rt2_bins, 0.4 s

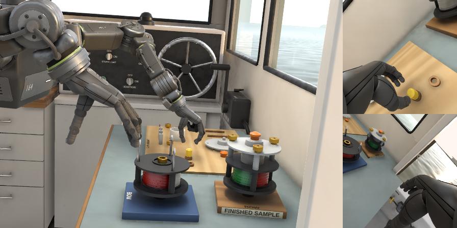R 423 -440 269, 0 1 -100, 94 34 0, 81, tips 13 -10 103, 18 89 104, 3 90 105, -11 90 102, -24 88 86. L 528 248 76, -1 0 -100, -99 -17 1, 29, tips 12 -19 104, 20 -60 105, 5 -60 105, -8 -33 56, -18 -33 50. Base. Camera 596 -1068 467, -10 97 -23, 99 12 7

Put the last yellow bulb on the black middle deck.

0 128 128 128 128 128 128 0 128 128 128 128 128 128 128 128 128 128 128 128 128 128 128 129 127 108 127 127 128 164 128 127 128 128 129 128 128 129 128 128 128 128 128 128 128 128 128 128
